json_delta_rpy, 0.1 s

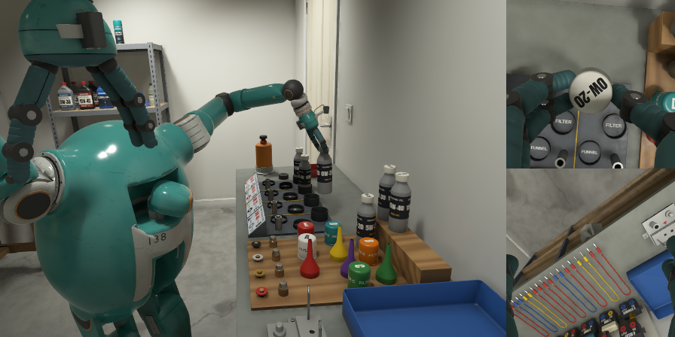R 388 -327 493, 0 0 -100, 0 100 0, 126, tips 0 -75 146, 12 74 147, -12 74 147. L 334 597 279, 38 28 -88, 58 -82 -1, 28, tips 0 24 145, 12 -21 146, -12 -21 147. Base. Camera 724 -546 572, -49 82 -29, 86 50 -4

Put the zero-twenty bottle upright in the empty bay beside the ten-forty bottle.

{"left": {"position": {"x": -14.6, "y": 18.0, "z": -3.4}, "rotation": {"roll": 0.1, "pitch": 0.2, "yaw": 1.2}, "grip": 0.10}}
